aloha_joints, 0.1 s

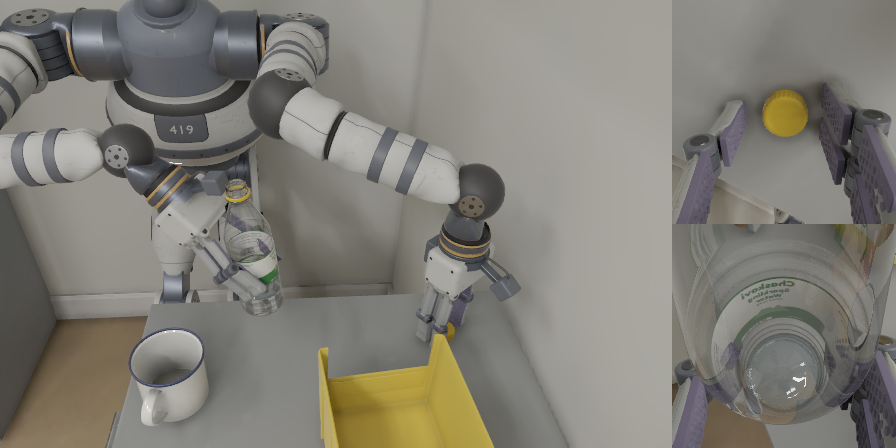R joints 101 17 97 104 -116 -50 -151, 428 150 106, 26 70 -67, 90 -42 -9, 59. L joints 117 -12 -75 79 82 -77 151, 467 416 20, 0 0 -100, 60 -80 0, 52. Torso joints 380. Camera 973 196 590, -80 8 -60, 8 100 3
[2.043, -0.205, -1.311, 1.378, 1.440, -1.350, 2.640, 0.43, 1.763, 0.289, 1.692, 1.822, -2.021, -0.881, -2.630, 0.49, 0.380]

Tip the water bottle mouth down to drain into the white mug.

[2.044, -0.206, -1.311, 1.379, 1.439, -1.351, 2.640, 0.43, 1.809, 0.232, 1.632, 1.736, -1.974, -0.898, -2.758, 0.45, 0.380]
